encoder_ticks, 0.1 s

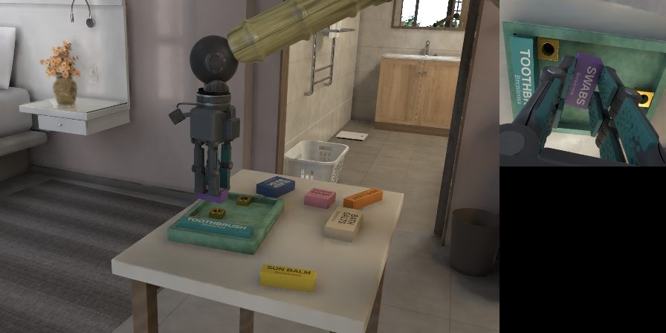R joints 125 12 34 76 -39 -63 35, 891 -84 85, 0 1 -100, -5 -100 -1, 26. Torso joints 511. Camera 465 686 394, 39 -87 -30, -91 -42 3
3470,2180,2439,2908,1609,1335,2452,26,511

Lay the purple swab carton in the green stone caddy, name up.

3456,2227,2436,2897,1581,1321,2347,22,512
